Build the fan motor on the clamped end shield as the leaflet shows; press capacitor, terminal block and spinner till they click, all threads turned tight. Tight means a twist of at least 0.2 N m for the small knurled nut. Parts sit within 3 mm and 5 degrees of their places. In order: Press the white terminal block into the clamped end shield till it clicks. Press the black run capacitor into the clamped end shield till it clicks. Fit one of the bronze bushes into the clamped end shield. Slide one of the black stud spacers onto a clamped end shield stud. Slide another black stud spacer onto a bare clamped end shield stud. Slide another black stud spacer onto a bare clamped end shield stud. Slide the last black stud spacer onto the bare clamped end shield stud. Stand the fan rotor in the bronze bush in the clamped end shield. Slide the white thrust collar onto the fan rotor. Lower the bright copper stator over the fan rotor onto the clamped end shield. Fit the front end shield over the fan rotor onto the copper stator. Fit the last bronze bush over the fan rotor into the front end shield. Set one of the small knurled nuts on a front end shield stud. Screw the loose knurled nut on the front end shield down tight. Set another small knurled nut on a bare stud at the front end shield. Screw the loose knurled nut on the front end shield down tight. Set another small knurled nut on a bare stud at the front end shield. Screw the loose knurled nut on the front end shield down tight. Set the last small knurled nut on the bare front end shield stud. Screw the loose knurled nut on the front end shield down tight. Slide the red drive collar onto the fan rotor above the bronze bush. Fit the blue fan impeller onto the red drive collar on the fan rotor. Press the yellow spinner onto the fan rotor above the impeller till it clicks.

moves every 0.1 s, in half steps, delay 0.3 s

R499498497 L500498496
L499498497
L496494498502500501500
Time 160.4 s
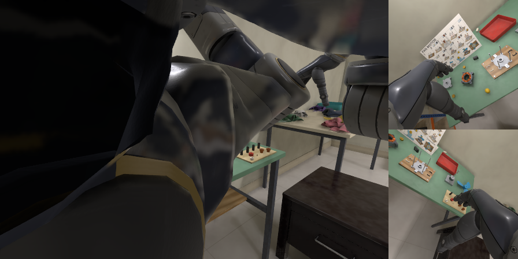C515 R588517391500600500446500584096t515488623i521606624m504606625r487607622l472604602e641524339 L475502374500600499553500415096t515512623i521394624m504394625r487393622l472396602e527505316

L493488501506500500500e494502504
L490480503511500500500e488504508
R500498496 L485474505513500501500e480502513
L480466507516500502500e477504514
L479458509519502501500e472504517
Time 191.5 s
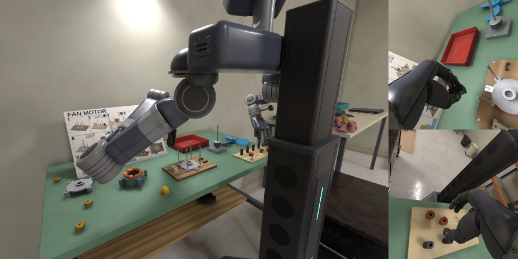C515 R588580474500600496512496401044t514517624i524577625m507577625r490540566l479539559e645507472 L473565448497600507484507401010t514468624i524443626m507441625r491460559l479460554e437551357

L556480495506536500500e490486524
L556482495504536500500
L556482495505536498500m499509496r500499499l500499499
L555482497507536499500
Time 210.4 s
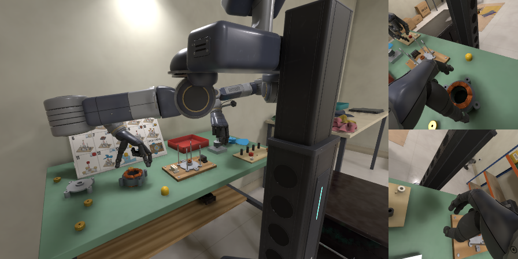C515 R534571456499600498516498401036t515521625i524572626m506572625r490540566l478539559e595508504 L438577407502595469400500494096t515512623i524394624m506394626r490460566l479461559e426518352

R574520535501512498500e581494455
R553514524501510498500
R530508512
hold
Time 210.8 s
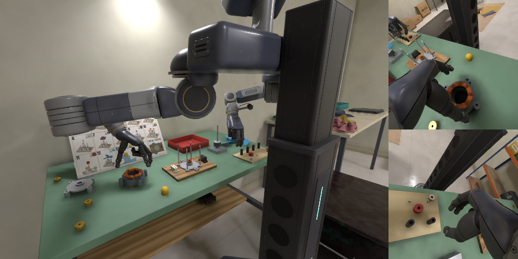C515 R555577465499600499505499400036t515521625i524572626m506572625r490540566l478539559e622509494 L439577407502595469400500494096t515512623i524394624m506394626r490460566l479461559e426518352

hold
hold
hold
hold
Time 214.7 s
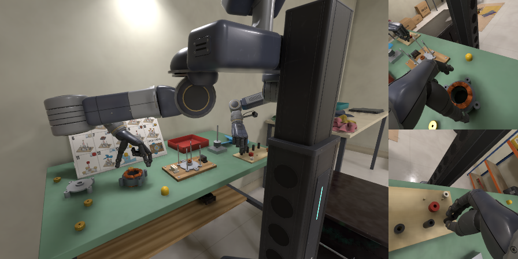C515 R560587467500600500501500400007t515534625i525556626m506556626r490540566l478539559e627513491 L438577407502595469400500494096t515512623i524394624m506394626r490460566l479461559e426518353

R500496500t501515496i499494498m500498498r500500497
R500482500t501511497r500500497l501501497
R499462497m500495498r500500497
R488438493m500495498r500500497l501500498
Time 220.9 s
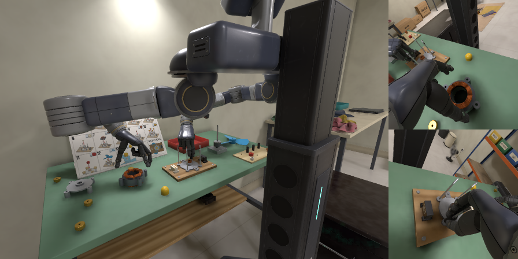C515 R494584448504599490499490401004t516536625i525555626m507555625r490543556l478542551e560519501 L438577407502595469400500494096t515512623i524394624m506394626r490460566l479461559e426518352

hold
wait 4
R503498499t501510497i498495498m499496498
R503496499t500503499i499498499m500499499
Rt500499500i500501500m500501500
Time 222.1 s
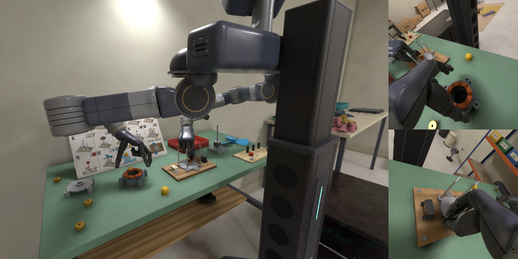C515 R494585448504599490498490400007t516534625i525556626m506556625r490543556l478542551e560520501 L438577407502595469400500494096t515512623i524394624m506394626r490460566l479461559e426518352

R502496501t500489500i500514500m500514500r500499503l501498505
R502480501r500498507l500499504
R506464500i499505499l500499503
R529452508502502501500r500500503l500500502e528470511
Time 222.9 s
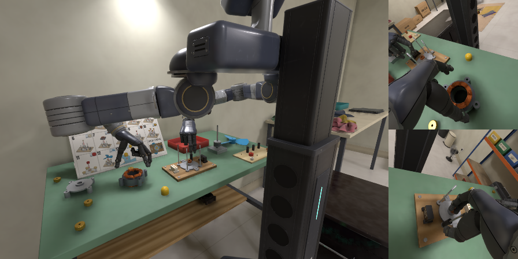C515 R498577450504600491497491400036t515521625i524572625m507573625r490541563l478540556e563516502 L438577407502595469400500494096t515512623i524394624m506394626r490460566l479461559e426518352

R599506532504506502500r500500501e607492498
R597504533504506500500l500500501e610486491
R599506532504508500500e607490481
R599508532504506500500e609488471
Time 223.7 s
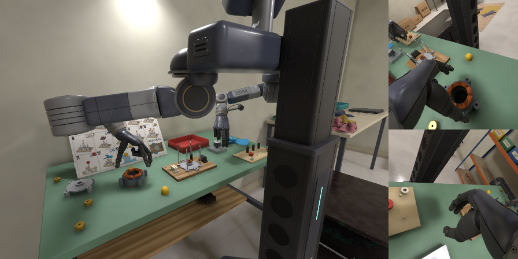C515 R539576464501600496488496401036t515521625i524572625m507573625r490541566l478540559e609509500 L438577407502595469400500494096t515512623i524394624m506394626r490460566l479461559e426518352

R594506529504506500500e578486437
R575506524504504500500e556490447
R550504516503504499500e531492467
R525500508
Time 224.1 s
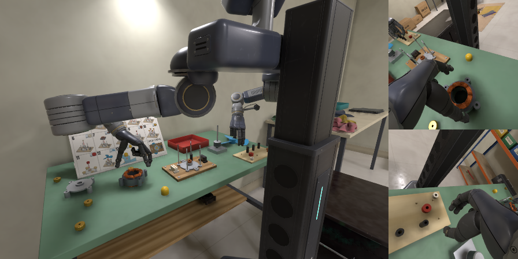C515 R561578471500600499483499402036t515521625i524572625m507573625r490541566l478540559e631506488 L438577407502595469400500494096t515512623i524394624m506394626r490460566l479461559e426518352

hold
hold
R500498500
hold
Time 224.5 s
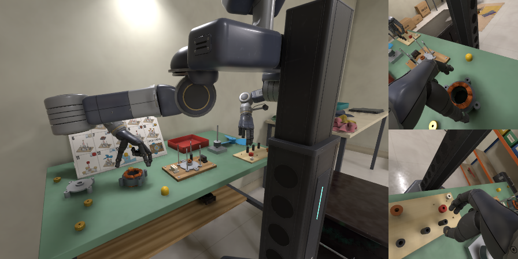C515 R570579474500600500480500402036t515521625i524572625m507573625r490541566l478540559e640504479 L439577407502595469400500494096t515512623i524394624m506394626r490460566l479461559e426518353

hold
hold
hold
hold
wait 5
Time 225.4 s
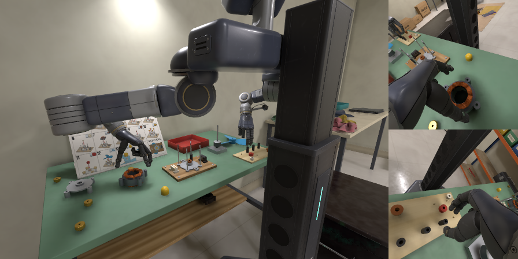C515 R570578475501600500480500402036t515521625i524572625m507573625r490541566l478540559e640504479 L438577408502595469400500494096t515512623i524394624m506394626r490460566l479461559e426518353

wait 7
R501514498t500506499i500496500m500495500
R499530497
R498534499t500506500m500495500
R500528500i500496500m500495500
R501522498t500503500m500495500
R501516498t500504500i500496500m500495500
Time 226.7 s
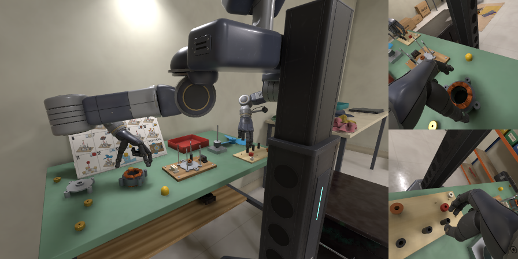C515 R570583474501600500480500402028t515526624i524569625m507568625r490541566l478540559e639506480 L438577407502595469400500494096t515512623i524394624m506394626r490460566l479461559e426518353

R501508498t500504500i500496500m500495500e498502504
Rt499504500i500496500m500495500e497496503
Rt499504500i500496500m500495500
Rt500505500i500496500m500495500
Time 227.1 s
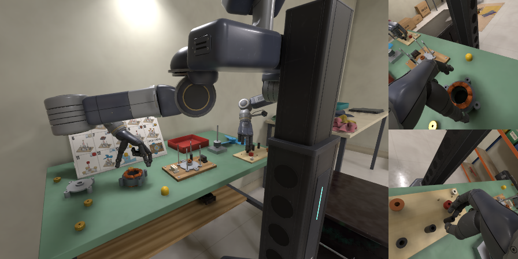C515 R570587474501600500480500402018t516530624i524565625m507562625r490541566l478540559e639510480 L439577408502595469400500494096t515512623i524394624m506394626r490460566l479461559e426518353

Rt500505500i500496500m500495500
Rt500500499i500496500m500499499
Rt500499499i500496500
Ri500496500
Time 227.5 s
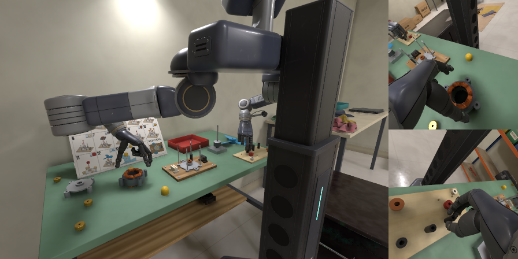C515 R570587475501600500480500402010t515534625i524560625m507557626r490541566l478540559e638509481 L438577408502595469400500494096t515512623i524394624m506394626r490460566l479461559e426518353

Ri500495500
R501496498t500501500i500499500
R501480498t501506498i499499499m499498499r500500499
R499460497t501508498m499497499r500500497l501500498
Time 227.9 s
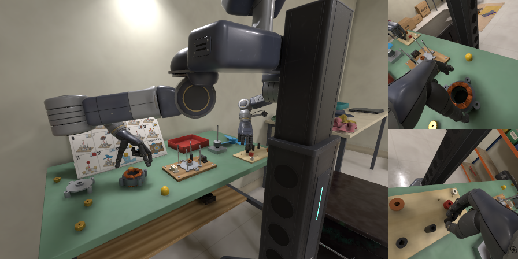C515 R570587475501600500480500402009t515532624i524555625m507557625r490541566l478540559e638509481 L438577408502595469400500494096t515512623i524394624m506394626r490460566l479461559e426518353

R486438492t501506499m500498499e497464503
R466424484i500497499m500498499r500500497l501500497e486462514
R438438471t500505499m500497499r500500497e460476535
R416460462t500507498i499496499l500500498e437490554
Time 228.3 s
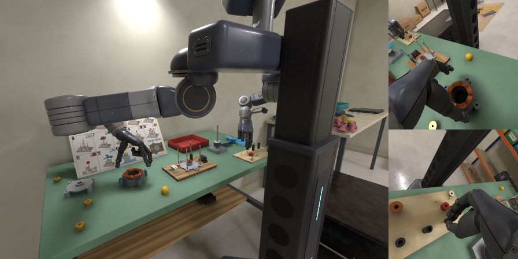C515 R569581474500600500480500402006t515534624i523555625m506556625r490541564l479540558e639507480 L439577408502595469400500494096t515512623i524394624m506394626r490460566l479461559e426518353

R404470459t500508498m500496499r500500497l500500498e423492562
R404474459499502502500t501509497i499495498m500496498l500501498e414498558
R405476457m500495498r500501497l501501498e410494552
R406474455t501510497i499494498m500494498r500501497l500501498e401492546
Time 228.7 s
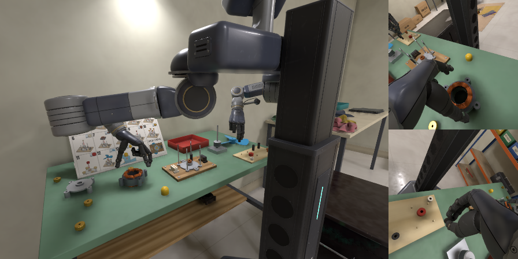C515 R554569468501600501481501402006t515535624i524555625m506556625r490540561l479540555e631501487 L438577408502595469400500494096t515512623i524394624m506394626r490460566l479461559e426518353

R405474457l500501498e398492538
R404474459r500501498e393492530
R404474459499502502500e395490520
R405474457e394490511
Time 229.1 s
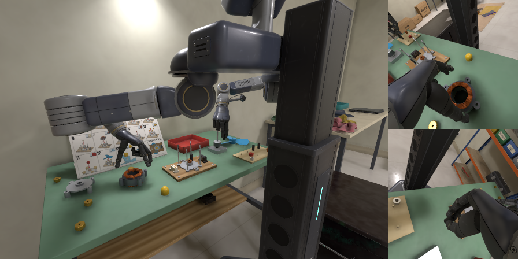C515 R533564459501600500480501402005t515535624i524554625m507556625r490541558l479541553e611499499 L438577408502595469400500494096t515512623i524394624m506394626r490460566l479461559e426518353

R407474458r499501499l500500499e393492502
R407474458e395494494
R407474458e398490485
R409478459501502503500e401492477
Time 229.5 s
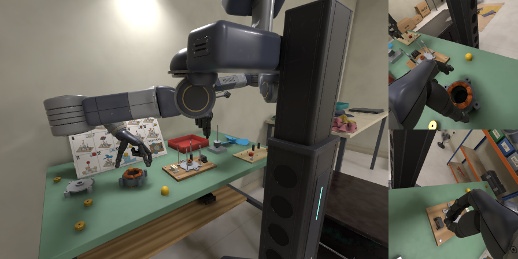C515 R511558450501600500479500402005t515535624i524554625m507556625r490542556l478541552e587496504 L438577407502595469400500494096t515512623i524394624m506394626r490460566l479461559e426518352

R410490461e405500472
R417504464e414512472
R449526477e445522482
R482540491e478526495
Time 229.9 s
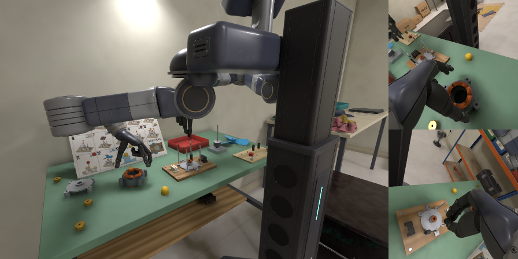C515 R490553441500600501478501402005t515535624i524554625m507556625r489542556l478541551e564494501 L438577407502595469400500494096t515512623i524394624m506394626r490460566l479461559e426518352

R500528500e492516499
Rt502509497i499496498m499495497r500501500
R503500499t502507499i499497499
Rt502507498m499496498
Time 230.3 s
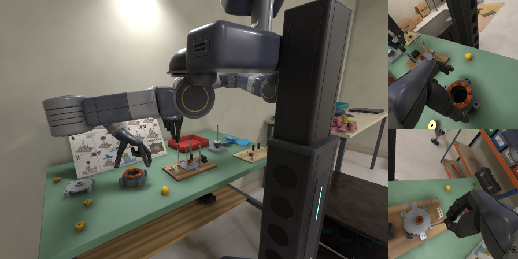C515 R480559437500600501478501402005t515535624i524554625m507556625r489542556l478541551e551498497 L438577407502595469400500494096t515512623i524394624m506394626r490460566l479461559e426518352

hold
hold
hold
hold
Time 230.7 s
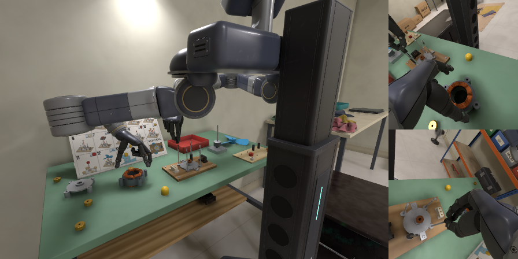C515 R480560437500600501478501402005t516535624i524555625m506555625r490543556l478541551e551498497 L438577407502595469400500494096t515512623i524394624m506394626r490460566l479461559e426518352

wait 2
Rt500507498i499495498l501500501
hold
R504500502498500499500
R505502504494500500500
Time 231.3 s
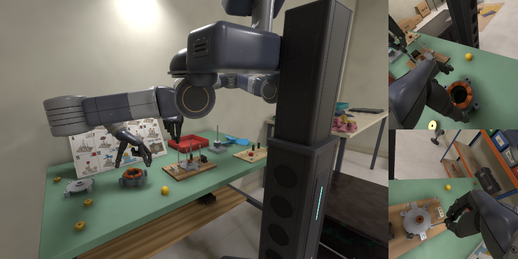C515 R480560437500600501478501402005t516535624i524555625m506555625r490543556l478541551e551498497 L438577407502595469400500494096t515512623i524394624m506394626r490460566l479461559e426518352

R505504504491502501500
R504506502
R504508502
R503508499
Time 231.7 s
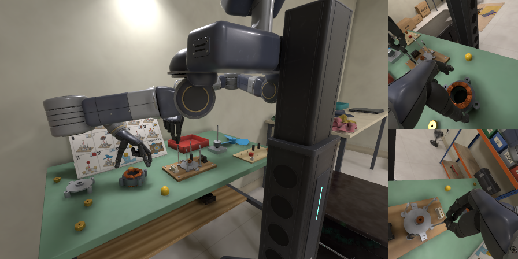C515 R480560438500600498478498402005t515535624i524554625m506555625r490543556l478542551e551499497 L438577407502595469400500494096t515512623i524394624m506394626r490460566l479461559e426518352

R503504499
hold
hold
hold
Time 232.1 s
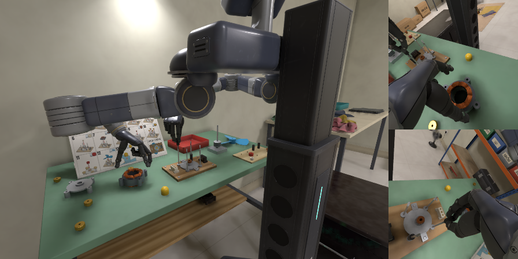C515 R480562438500600496477496403005t515535624i524554625m506555625r490543556l478542551e552502498 L438577407502595469400500494096t515512623i524394624m506394626r490460566l479461559e426518352

R503522499
R503544499
R502562501e494534500
R502572501e492536499
R504572500e494536498
R504562500
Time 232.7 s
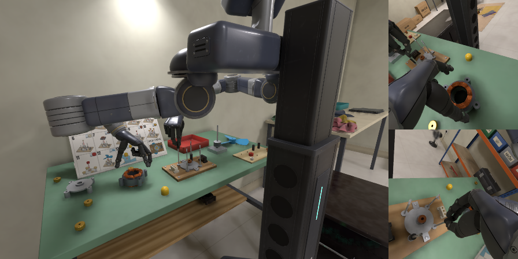C515 R481567438500600496477496403005t515535624i524554625m506555625r490543556l478542551e552505498 L438577407502595469400500494096t515512623i524394624m506394626r490460566l479461559e426518352

R503540499
R503522499
R503510499
hold
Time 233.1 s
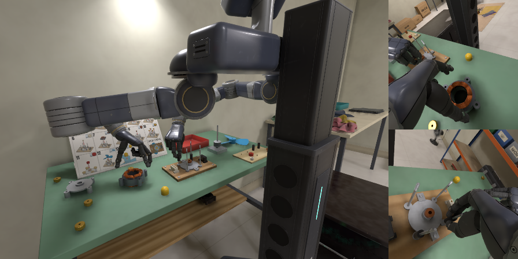C515 R481582438500600496477496403005t515535624i524554625m506555625r490543556l478542551e550513497 L438577407502595469400500494096t515512623i524394624m506394626r490460566l479461559e426519352

hold
hold
hold
hold
Rt500508498
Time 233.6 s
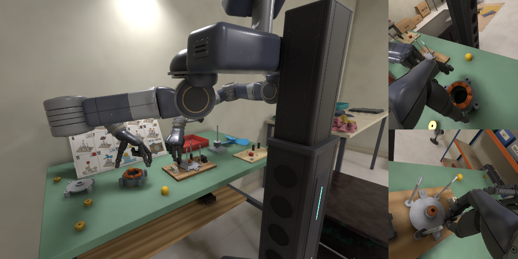C515 R481585438500600496477496403005t515535624i524554625m506555625r490543556l478542551e550515497 L438577407502595469400500494096t515512623i524394624m506394626r490460566l479461559e426518352

hold
Rt500507498i499496499l500500499
R502498501t500503499i500499499m500499499l500500499
Rt500499500i500501500m500501500l500500501
R503496499t500498500i500502500m500502500l500500501
Rt500497500i500503500m500503500
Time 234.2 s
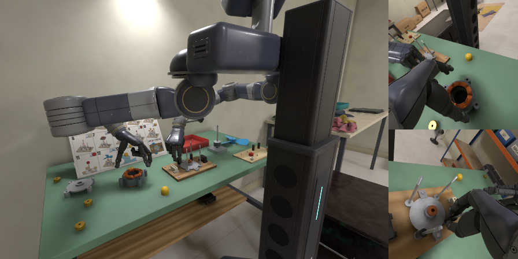C515 R481585438500600496477496403005t514535624i524554625m506555625r490543556l478542551e550515497 L438577407502595469400500494096t515512623i524394624m506394626r490460566l479461559e426518352

R503480499t501496500i500504500m500504500
R503460499t501490500i500513500m500511500r500498503l501499502e501474503
R508434501t501490500i500514500m500513500r500499503l501499503e507460505 Le499494502
R513412505t500493500i500511500r500498506l500500504e517452507
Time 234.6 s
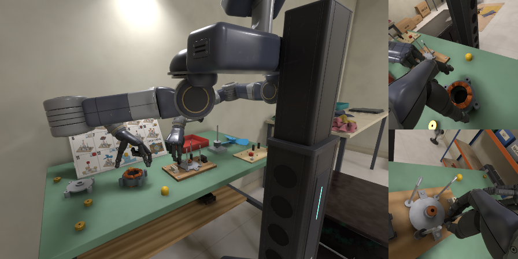C515 R481584438500600496477496403011t514532624i524557625m506558625r490543556l478541551e550514497 L438577407502595469400500494096t515512623i524394624m506394626r490460566l479461559e426518352

R537414515r500499504l500499503e536450512
R565434526500498500500r500500504l500500503
R584464536r500500502
R593494542501500498500r500500502l501500502e594490523
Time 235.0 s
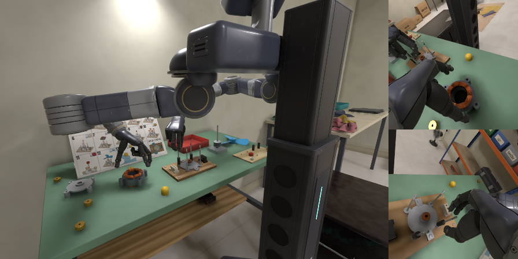C515 R482569439500600496477496403034t515522624i524571625m506571625r490541561l478541555e553506498 L438577407502595469400500494096t515512623i524394624m506394626r490460566l479461559e426517352

R597512544503500499500r500500502e593498516
R597518542r500500502e598504509
R597520542501498498500r500499501l500499501e602504503
R597518544r500499501e604504495
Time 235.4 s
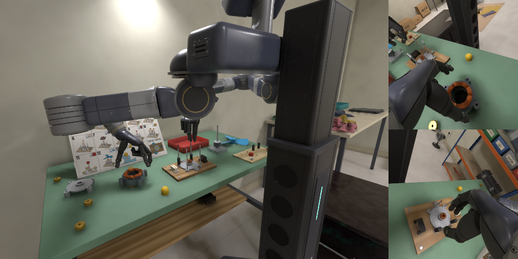C515 R501563447500600497478497403035t515521624i524572625m506572625r490541564l478540558e570501503 L438577407502595469400500494096t515512623i524394624m506394626r490460566l479461559e426518352

R597518544e605504486
R597518542l501500501e600508478
R596518541503498499500e598506471
R596518541e595502463
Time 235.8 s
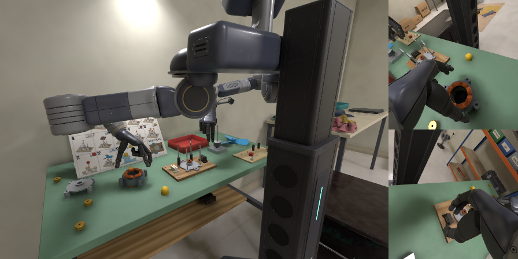C515 R522567456500600498479498402035t515521624i524572625m506572625r490540566l478539559e594501504 L438577407502595469400500494096t515512623i524394624m506394626r490460566l479461559e426518352

R597518542e592500455
R595518543e580498452
R595518543501498498500e570498451
R595518543503498499500e565494446
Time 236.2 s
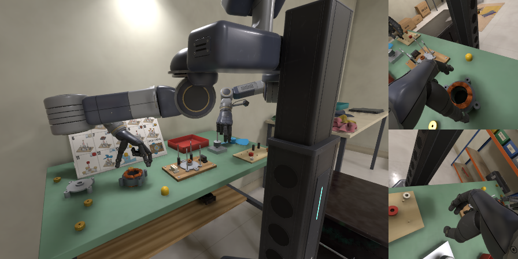C515 R543571466499600499479499402035t515521624i524572625m506572625r490540566l479539560e616502497 L438577407502595469400500494096t515512623i524394624m506394626r490460566l479461559e426518352

R597518544e556496447
R595518543e548498450
R578516532e535498460
R557510523
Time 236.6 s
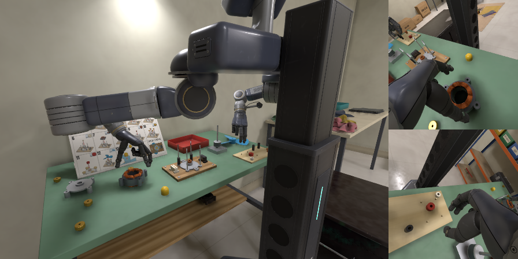C515 R564575475499600499480499402035t515521624i524572625m506572625r490540566l479539560e634502485 L439577408502595469400500494096t515512623i524394624m506394626r490460566l479461559e426518353

R531504515
hold
hold
R501500498
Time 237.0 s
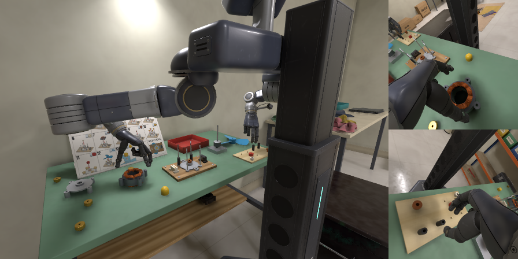C515 R579578482499600500480499402035t515521624i524572625m506572625r490540566l479539560e643502475 L439577408502595469400500494096t515512623i524394624m506394626r490460566l479461559e426518353

hold
hold
hold
hold
hold
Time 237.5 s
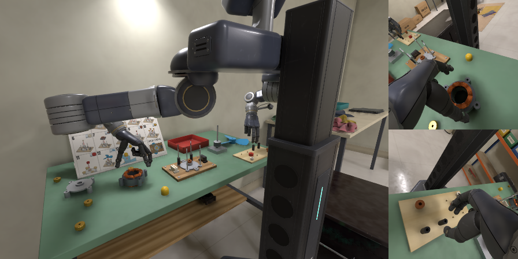C515 R580579482500600500480500402035t515521624i524572625m506572625r490540566l479539560e643502474 L439577408502595469400500494096t515512623i524394624m506394626r490460566l479461559e426518353

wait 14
R499516497t500505500i500496500m501496500
R499530497503498499500
R501532498t500505500i500496500m500496500
R501528498500500500500t500504500i500496500m500496500e498512506
R501522498t500504500i500496500m500496500e495512507
R501516498t500504500i500496500m500496500e498508504
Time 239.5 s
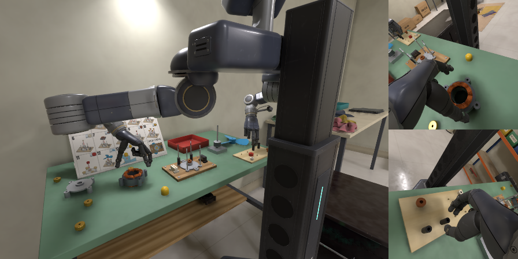C515 R579583482500600501481501402028t515525624i524568625m507568625r490540566l479539560e643504475 L439577408502595469400500494096t515512623i524394624m506394626r490460566l479461559e426518353

R501508498t500504500i500496500m500496500
R501502498t500504500i500496500m500496500
Rt500504500i500496500m500496500
Rt500504500i500496500m500496500
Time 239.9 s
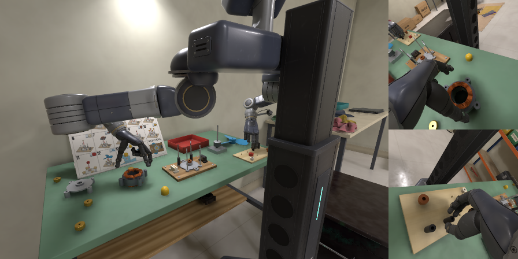C515 R580587482500600500481500402018t515530624i524564625m506564625r490540566l479539560e642507476 L439577408502595469400500494096t515512623i524394624m506394626r490460566l479461559e426518353

Rt500504500i500496500m500496500
Rt500502500i500495500m500496500
Rt500499500i500495500m500501500
Rt500504499i499499500m500499500
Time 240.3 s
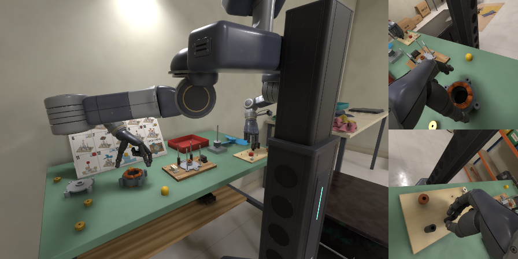C515 R579588482500600500481500402009t515534625i524559625m506559625r490540566l479539560e642507476 L439577408502595469400500494096t515512623i524394624m506394626r490460566l479461559e426518353

Rt501510497i499499499m500498499r500500498l500500498
R501496498t501511497m500496499r500500497
R501482498t501507498l501500497
R499460497t501507498i499496498m499496498r500500497
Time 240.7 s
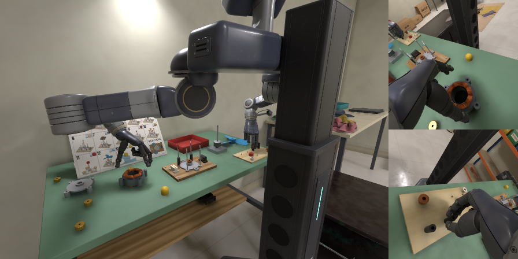C515 R580588482500600500481500402008t515534625i524556626m506558625r490540566l479539560e642507476 L439577408502595469400500494096t515512623i524394624m506394626r490460566l479461559e426518353

R487438490r500500497l501501497e499466497
R470426477r500500497e492458503
R447440461t501508497r500500497l500500498e479470520
R426462448t501509497i499496499m500496498r500501497l500500498e465488538
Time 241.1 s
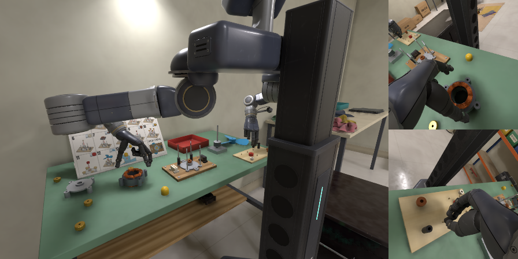C515 R579581482500600500481500402006t515536624i524557625m506557625r490540563l479539556e643505476 L439577408502595469400500494096t515512623i524394624m506394626r490460566l479461559e426518353

R416474442499502502500i499495499l500500498e455496547
R414476441t501510497i499495498m500495498r500501498l500501498e445496551
R416476442r500501498e435492554
R416476442l500501499e422492555
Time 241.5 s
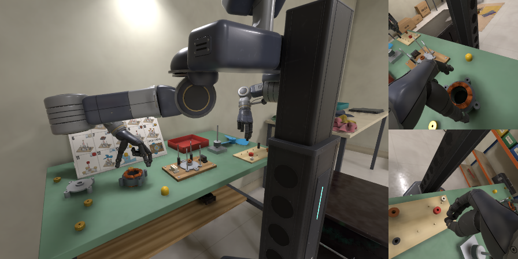C515 R566570473501600501481501402005t515537624i524557625m506557625r490540559l479540553e638498480 L438577407502595469400500494096t515512623i524394624m506394626r490460566l479461559e426517353

R415476439r500501499l500501499e414496553
R414476441e408512551
R414478441499502502500e401524546
R414478441t500509497r499501499e396510538
